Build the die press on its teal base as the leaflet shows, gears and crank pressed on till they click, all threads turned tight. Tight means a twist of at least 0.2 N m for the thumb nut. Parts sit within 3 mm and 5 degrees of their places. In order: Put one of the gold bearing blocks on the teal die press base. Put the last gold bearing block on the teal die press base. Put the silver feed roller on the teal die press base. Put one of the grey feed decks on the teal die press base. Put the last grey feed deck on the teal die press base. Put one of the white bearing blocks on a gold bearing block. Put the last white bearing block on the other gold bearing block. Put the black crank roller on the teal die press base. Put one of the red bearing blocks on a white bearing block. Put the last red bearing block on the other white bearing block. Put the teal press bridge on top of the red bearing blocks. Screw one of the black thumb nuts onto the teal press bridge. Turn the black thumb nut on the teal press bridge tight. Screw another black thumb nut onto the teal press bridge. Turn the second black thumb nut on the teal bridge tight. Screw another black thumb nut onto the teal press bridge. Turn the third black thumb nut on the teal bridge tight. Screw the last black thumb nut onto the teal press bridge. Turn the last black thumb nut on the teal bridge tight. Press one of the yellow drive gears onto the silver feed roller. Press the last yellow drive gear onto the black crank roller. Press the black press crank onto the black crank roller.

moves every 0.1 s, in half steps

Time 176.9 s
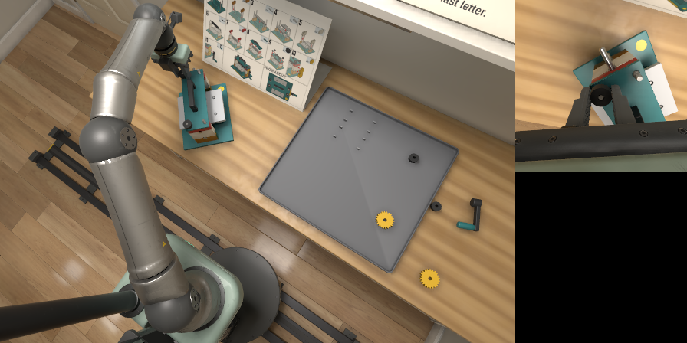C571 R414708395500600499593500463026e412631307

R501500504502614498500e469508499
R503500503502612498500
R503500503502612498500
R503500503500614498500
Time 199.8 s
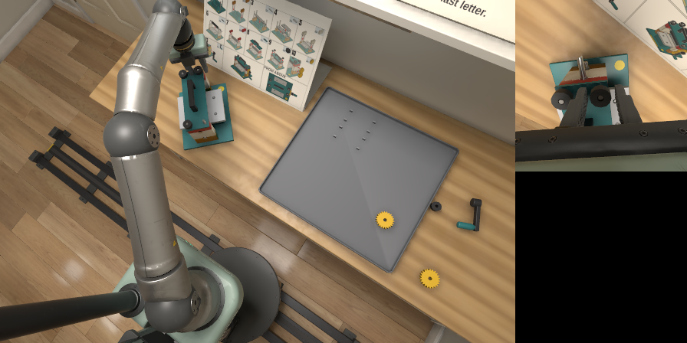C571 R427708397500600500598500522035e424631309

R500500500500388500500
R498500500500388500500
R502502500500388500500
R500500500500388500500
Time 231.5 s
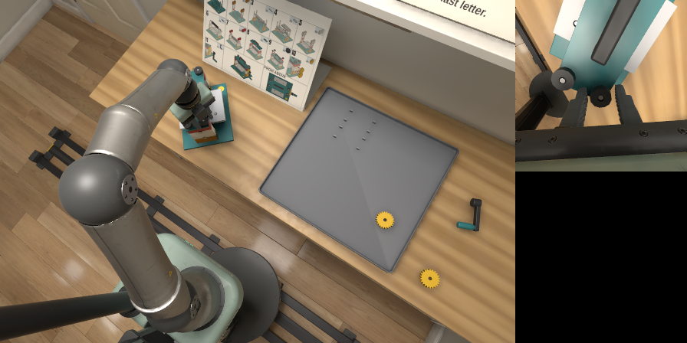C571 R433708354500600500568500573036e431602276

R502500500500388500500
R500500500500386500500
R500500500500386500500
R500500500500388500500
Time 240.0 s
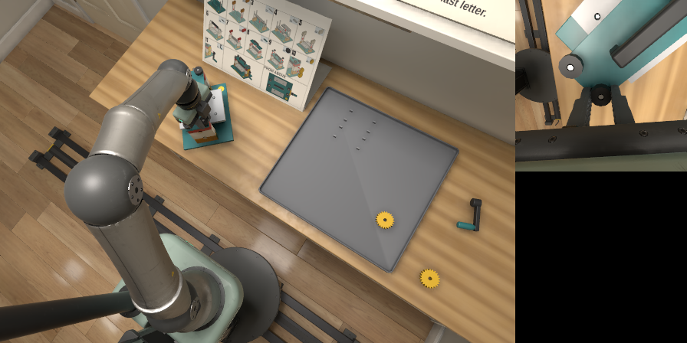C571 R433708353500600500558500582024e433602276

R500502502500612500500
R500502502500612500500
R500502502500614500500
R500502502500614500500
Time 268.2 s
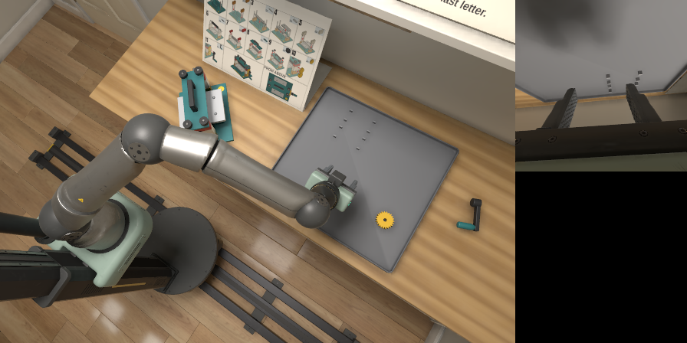C571 R533715308542573554421500562064e429637310

R591516422524516480500
R591516422524516478500
R589516422524518478500
R584518427520518479500
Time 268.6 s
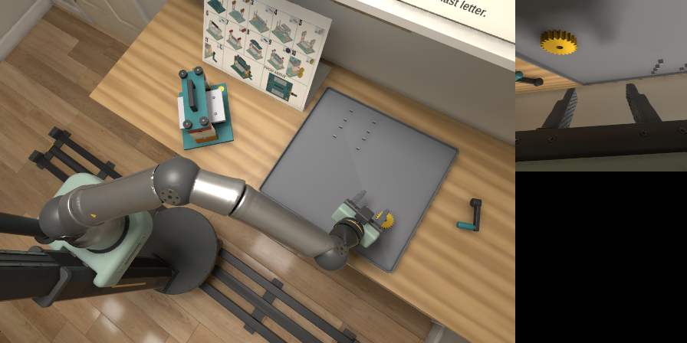C571 R552719290560555558430500571064e440650292

R572522440516514482500e529574440
R543528465512508489500
R516530490505504495500
R504518501
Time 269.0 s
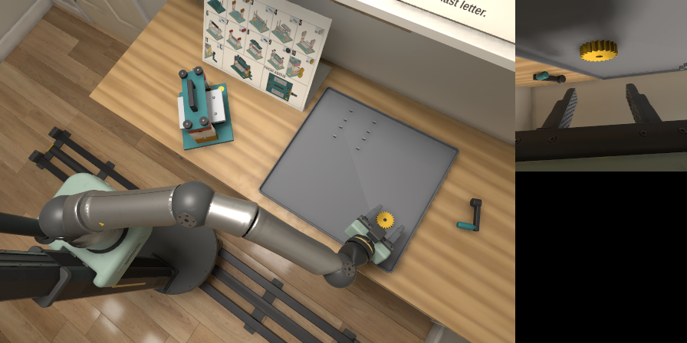C571 R560724283566547558434500575064e445662282

R501508504
hold
hold
hold
R500502500
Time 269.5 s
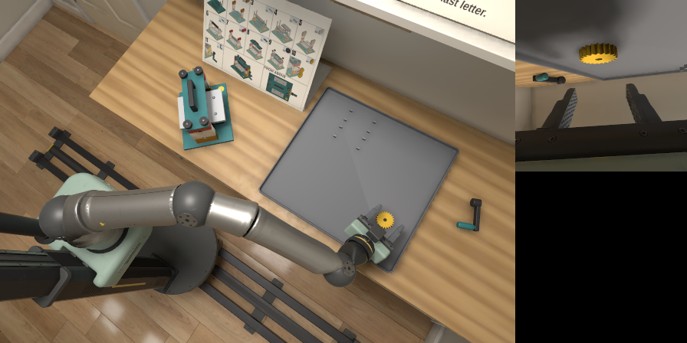C571 R560725283567547558434500575064e445663282

R500512500
R500526500
R500536502
R500542500
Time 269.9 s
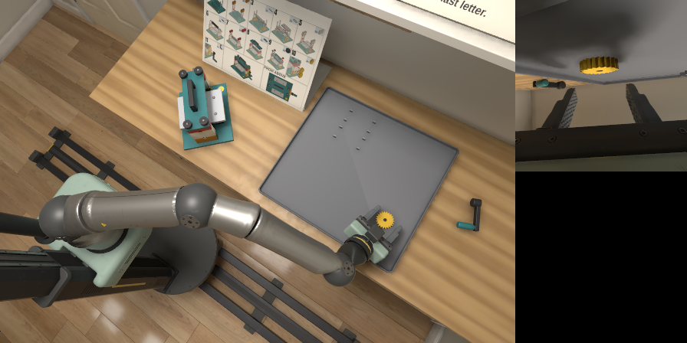C571 R561730283567547558434500575064e446665282

R500538500500498500500
R500528500
R498516500500500500500
hold
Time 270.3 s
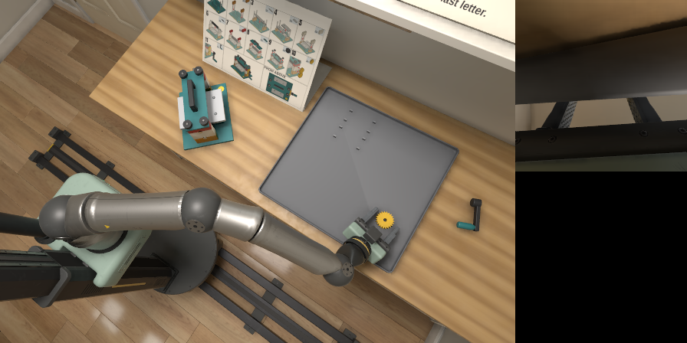C571 R560736283566547558434500575064e446670280

hold
hold
R500500502500500500468
hold
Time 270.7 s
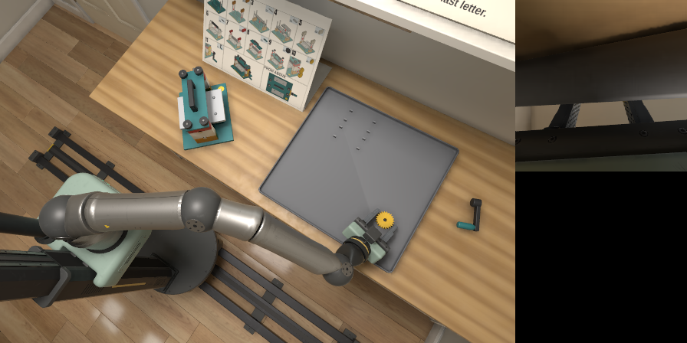C571 R560736283566547558434500575044e446670281

R500500500
hold
R500496500
R500484500
R495468505498498500500
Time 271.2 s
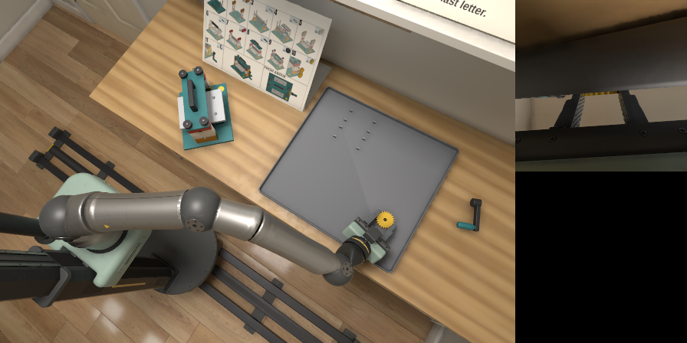C571 R560735283566547558434500575044e446669281

R477450524495494505500e488450536
R455440543490492510500
R434444562485488516500
R420454574484484518500
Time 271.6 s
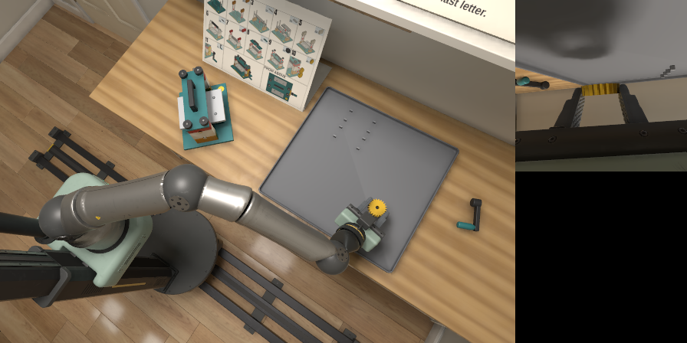C571 R551723292559555559429500571044e441653292

R416460581482484519500e452422577
R414462579479484517500e448432578
R414462579479482517500e442436571
R415460577479482517500e439442565
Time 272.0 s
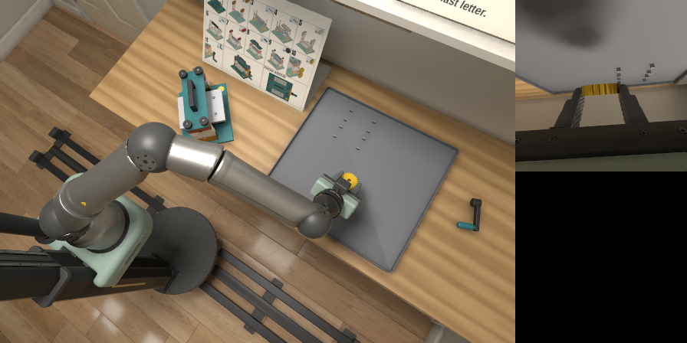C571 R532714309544570556421501562044e430637308

R415460577477482518500
R414460579477482516500
R414462579477484516500
R413464577477484516500e431466557
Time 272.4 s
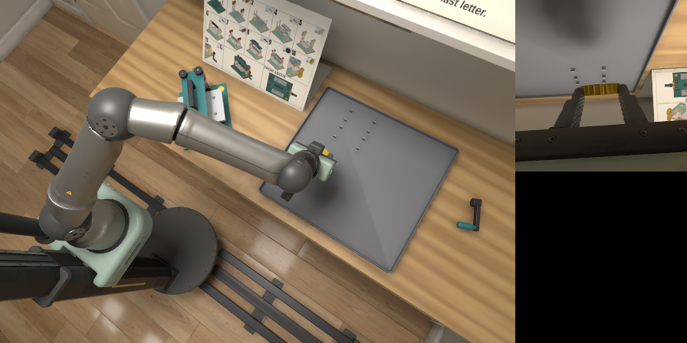C571 R514705327529583548414501551044e415625321

R413468577476482514500
R414470579476482512500
R414474579474482512500
R412478580474482512500e431490549
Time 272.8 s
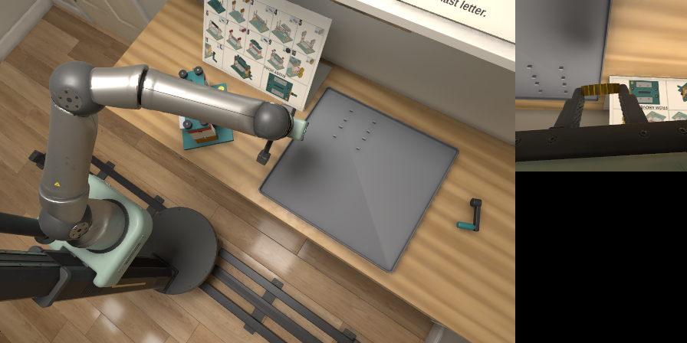C571 R495699344515593535408500539044e399619331

R412480580474482510500
R412482580474482510500
R414484579473482508500
R414488579473484506500
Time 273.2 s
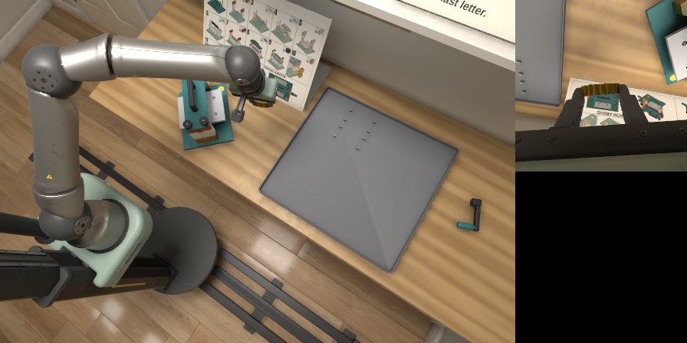C571 R475694362505598517404500526044e384618341

R411492578473484506500e442518544
R413494577473482506500e447524545
R414498579473482506500
R416500579472482504500
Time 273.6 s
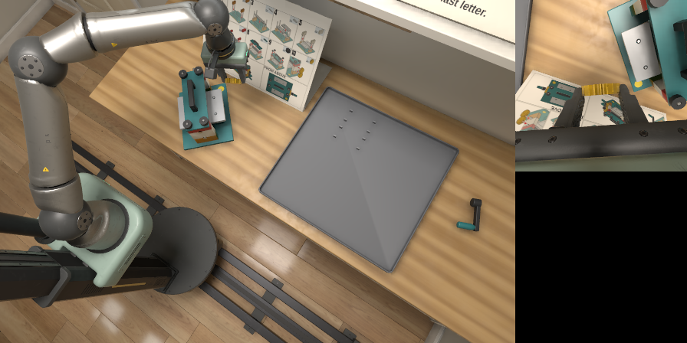C571 R456693379500600496401500513044e372623350

R416502579472482502500
R416502579474482502500
R417504576474484502500
R417502576471484500500
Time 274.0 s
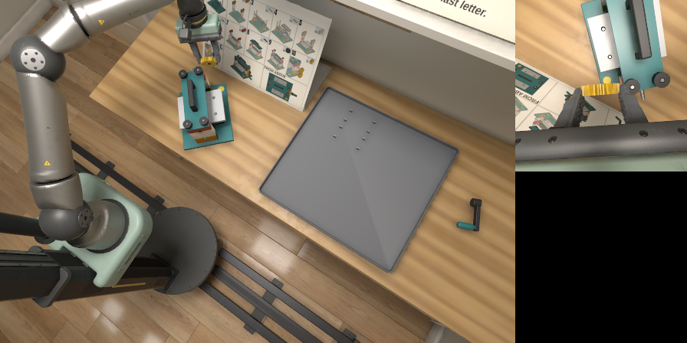C571 R437693397501597475400500500044e364631359

R417502578473482498500
R419508576475482500500e491566539
R436538562479488499500e496572538
R456572543484492500500e495570532
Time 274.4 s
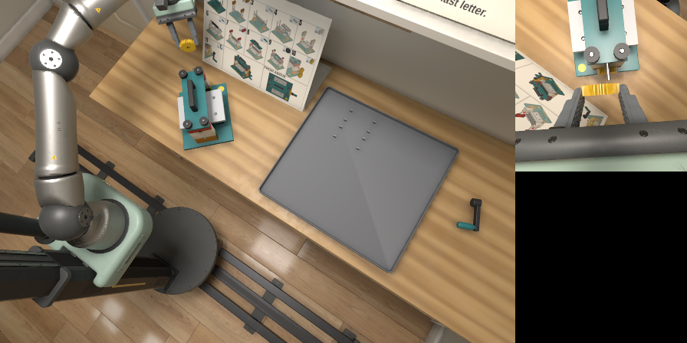C571 R420697413506590457401501487044e361645367

R480588511492494500500
R497590486
R503568479
R502542483
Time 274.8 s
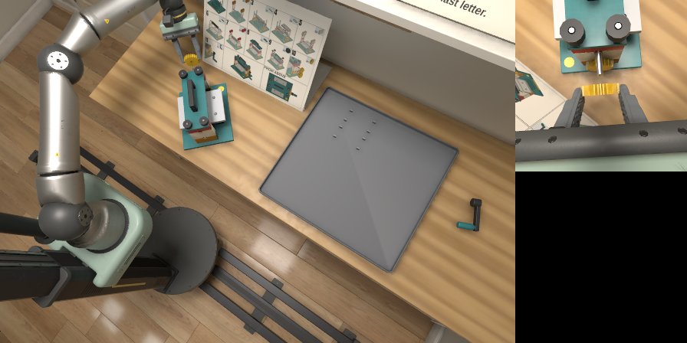C571 R418715413507588453401500485044e357652370

R502518489
hold
hold
hold
R500500502502502500500
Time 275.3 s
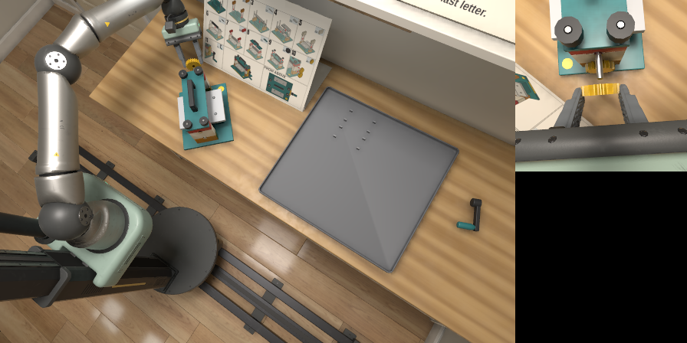C571 R418718411507588454401500485044e356652370

R500500502506504501500
R501500494
R501500485
R503500485
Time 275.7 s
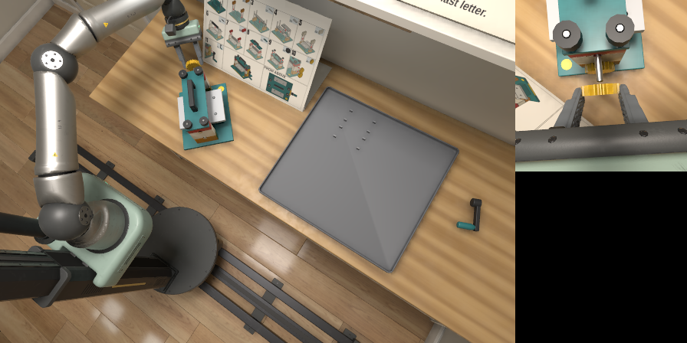C571 R418718410506590456401500486044e355650370

R503500487
hold
hold
hold
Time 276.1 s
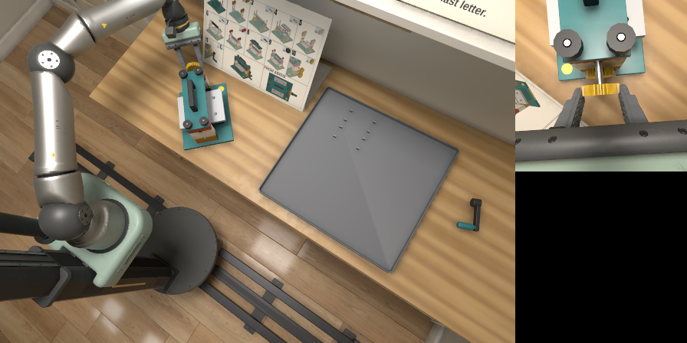C571 R418718408506590456401500486044e354649369

R502500489
R503500477
R504498472
R504498472
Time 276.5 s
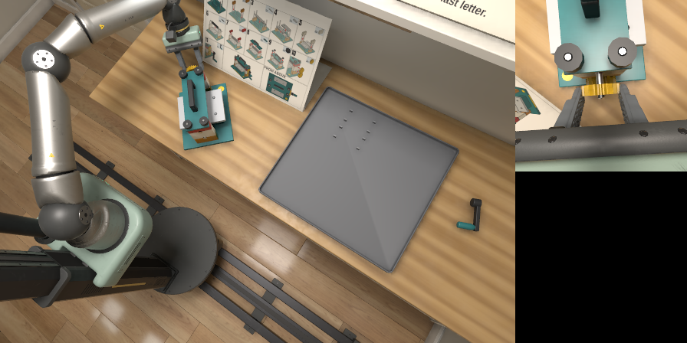C571 R419718404506590456401500486044e352647368

R505498476
R502498483
R502498491
R501498496
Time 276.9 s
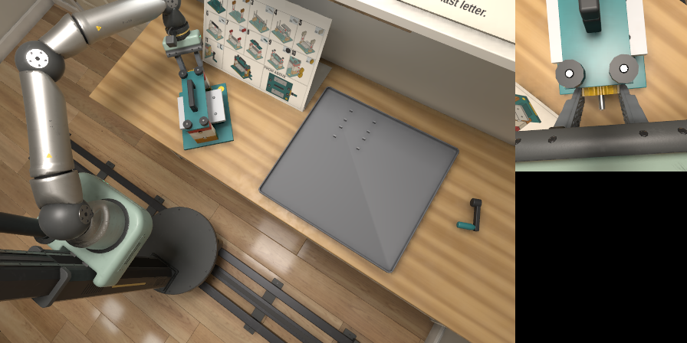C571 R419718401506590457401500486044e350645367

R500498500
R501498504
R500500508
R496500511
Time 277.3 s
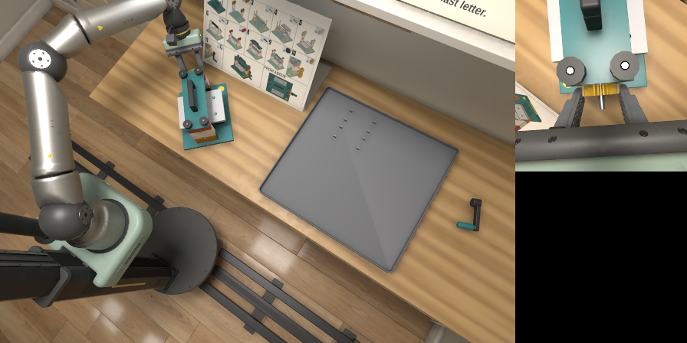C571 R420718402506589455401500486044e351646368

R498498509
hold
hold
R500500500500500500500
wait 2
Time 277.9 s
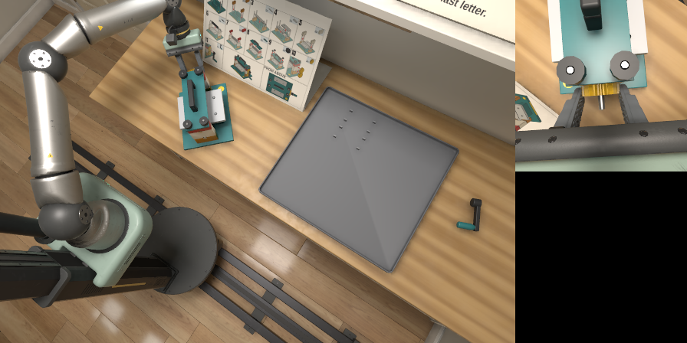C571 R420718402507589455401500486044e351646368

hold
R498500502500500500512
hold
hold
